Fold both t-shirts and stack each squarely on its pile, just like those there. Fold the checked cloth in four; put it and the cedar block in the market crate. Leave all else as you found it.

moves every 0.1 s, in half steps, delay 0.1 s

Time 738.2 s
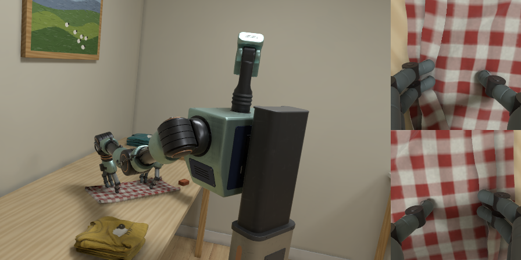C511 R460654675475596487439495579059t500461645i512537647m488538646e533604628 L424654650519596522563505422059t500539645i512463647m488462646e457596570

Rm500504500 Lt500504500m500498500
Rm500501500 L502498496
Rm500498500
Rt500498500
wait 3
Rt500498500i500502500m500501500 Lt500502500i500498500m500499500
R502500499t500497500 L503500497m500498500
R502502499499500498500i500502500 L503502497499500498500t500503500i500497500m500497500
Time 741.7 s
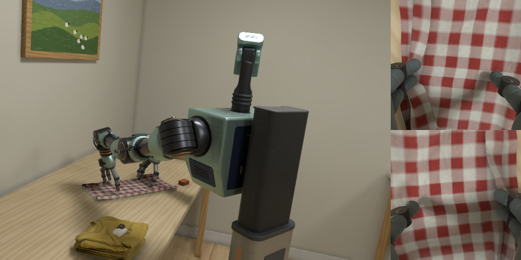C511 R457650678476596485439497579097t500444646i512555647m488561647e530597633 L422650652520596520562503422090t500552646i512448647m488442647e454587574

Rt500501500i500497500m500499500 Lt500502500i500500499m500500499
Rt500499500i500499500m500499500 Lt500501500i500497500m500502500
Ri500501500m500498500 Li500495500
Rt500499500
Ri500501500
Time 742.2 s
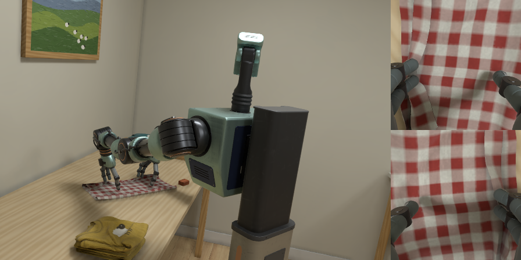C511 R457650678477596485439497579096t500443646i512556647m488556647e530597633 L422650652520596520562503422096t500557646i512445647m488444647e454587574

L503496495
hold
hold
R507496499502500499500t500502500i500499500m500499500 L501498492501500502500t500499500i500501500m500501500
R511496504504500499500t500505500i500497500m500497500 L498498488502500506500t500496500i500504500m500504500
R516496507510500500500t500503500m500497500 L493496482502498512500t500495500i500502500m500502500
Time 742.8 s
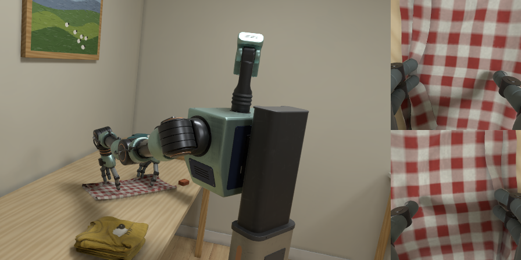C511 R458650678477596485439497579096t500443646i512556647m488556647e530597632 L422649652519596520562504422096t500557646i512445647m488444647e454589573

R522494511516502500500t500505500i500496500m500496500 L492494478503498513500t500489500i500507501m500507501
R526494513517502499500t500513501i500489501m500489501 L491494474503498516500t500498500i500505500m500505500
R527492514517502499500t500504500i500495500m500495500 L487494472504498517500t500496500
R527494514517502499500i500495500m500496500 L487492472504498517500t500501499i500503499m500504499
R528494516520502499500t500501499i500496499m500496499 L487494472502498519500t500496500i500504500m500504500
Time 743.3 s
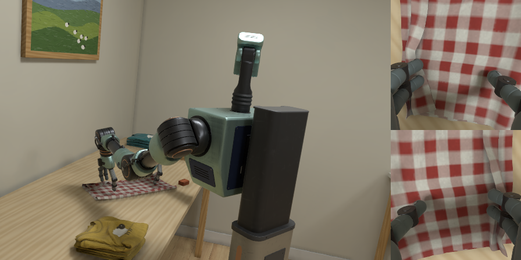C511 R463648682477597499440487579077t500453646i512547647m488547647e534606628 L418649646506597523562515423080t500549646i512452647m488451647e461604567

R525494515519502498500t500506500i500495500 L489494473502498519500t500493500i500505500m500505500
R525494515517502499500i500495500m500495500 L487494474502498519500i500505500m500505500
R527494514517502499500t500503500i500495500m500495500 L486494473504498517500t500493500i500505500m500505500
R528494516520502499500t500504500i500495500m500495500 L486496473505498519500t500496500i500505500m500505500
R525496515519502498500t500504500i500495500m500495500 L487496474504498517500t500496500i500505500m500505500
